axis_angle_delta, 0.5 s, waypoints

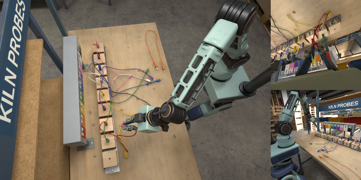R 592 230 229, 54 -13 -83, 22 97 -1, 12. Base. Camera 615 405 1008, -11 -40 -91, -98 17 4

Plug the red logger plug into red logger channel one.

position: 12.0 -0.1 -1.0; rotation: 0.04 -0.03 1.00 12.2; gripper: 0.0
base: 0.0 0.0 0.0
